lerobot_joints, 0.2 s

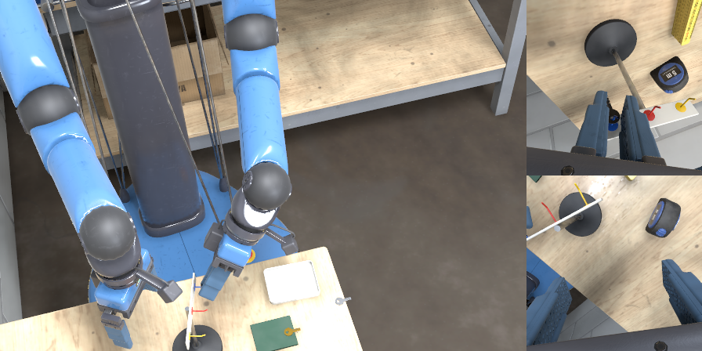R joints -6 28 80 0 -107 134, 594 -161 222, 0 0 -100, 78 -62 0, 94. L joints -16 15 76 32 -74 -107, 547 -32 140, 15 -57 -81, 84 -35 40, 17. Torso joints 845. Camera 1313 -137 1433, -59 17 -79, 34 94 -6
{"right_j1.pos": -6.1, "right_j2.pos": 27.9, "right_j3.pos": 79.5, "right_j4.pos": 0.0, "right_j5.pos": -107.2, "right_j6.pos": 134.4, "right_grip.pos": 100, "left_j1.pos": -15.6, "left_j2.pos": 15.4, "left_j3.pos": 76.3, "left_j4.pos": 31.8, "left_j5.pos": -74.1, "left_j6.pos": -107.2, "left_grip.pos": 18, "t1.pos": 845.0}

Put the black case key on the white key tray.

{"right_j1.pos": -6.1, "right_j2.pos": 27.9, "right_j3.pos": 79.5, "right_j4.pos": 0.0, "right_j5.pos": -107.2, "right_j6.pos": 134.4, "right_grip.pos": 100, "left_j1.pos": -15.6, "left_j2.pos": 15.4, "left_j3.pos": 76.2, "left_j4.pos": 31.8, "left_j5.pos": -74.1, "left_j6.pos": -107.2, "left_grip.pos": 13, "t1.pos": 845.0}
